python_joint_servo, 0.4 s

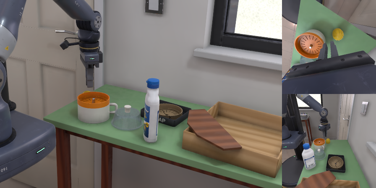R joints -92 39 89 0 52 42, 45 454 817, 0 1 -100, -76 64 0, 13. Torso joints 411. Base. Camera 867 -544 1277, -48 80 -36, 85 53 4
arm.servo_j([-1.605, 0.673, 1.553, 0.000, 0.909, 0.735])
arm.gripper.move(0.013)
torso.move(0.411)
base.move(0.000, 0.000, 0.000)

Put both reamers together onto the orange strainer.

arm.servo_j([-1.672, 0.756, 1.454, -0.002, 0.929, 0.803])
arm.gripper.move(0.061)
